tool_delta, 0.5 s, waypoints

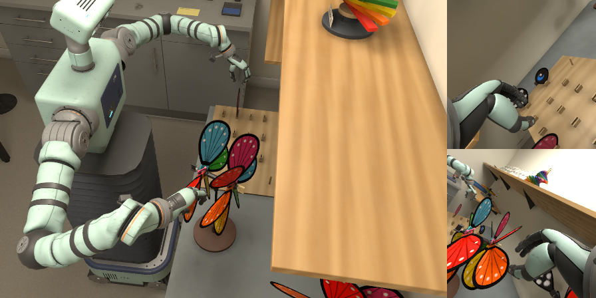R -49 767 485, 28 90 32, 75 -41 51, 26, tips 13 20 104, 20 59 106, 5 58 105. L 97 947 1204, 2 100 -5, -97 3 25, 26, tips 12 -20 104, 20 -59 105, 5 -58 105. Base. Camera 1994, 3 75 66, 100 -3 0

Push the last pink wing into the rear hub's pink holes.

R500500500500500500501t500500500i500500500m500500500 L421512587499494486500t500500500i500500500m500500500 B500500500
